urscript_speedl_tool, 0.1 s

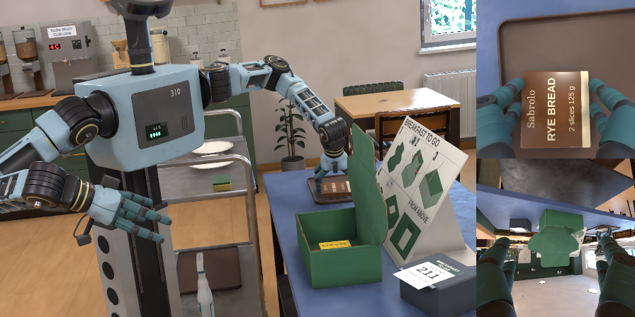R -217 426 1118, 78 53 35, -41 0 91, 112, tips 19 -66 131, 19 66 131, -19 66 131, -19 -66 131. L 246 633 1822, 5 90 44, 99 0 -10, 82, tips 19 50 131, 19 -48 132, -19 -54 131, -19 54 130. Base. Camera 1511, -3 27 96, 99 10 0

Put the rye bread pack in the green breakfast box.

speedl(in_tool([0.000, 0.000, 0.000, 0.00, 0.00, 0.00]), a=5) # right
rq_move(0) # right
set_thumb([0.000, 0.000, 0.000]) # right
set_index([0.000, 0.000, 0.000]) # right
set_middle([0.000, 0.000, 0.000]) # right
set_ring([0.000, 0.000, 0.000]) # right
speedl(in_tool([0.000, 0.000, 0.000, 0.00, 0.00, 0.00]), a=5) # left
rq_move(58) # left
set_thumb([0.000, 0.000, 0.000]) # left
set_index([0.000, 0.000, 0.000]) # left
set_middle([0.000, 0.000, 0.000]) # left
set_ring([0.000, 0.000, 0.000]) # left
set_base([0.000, 0.000, 0.00])
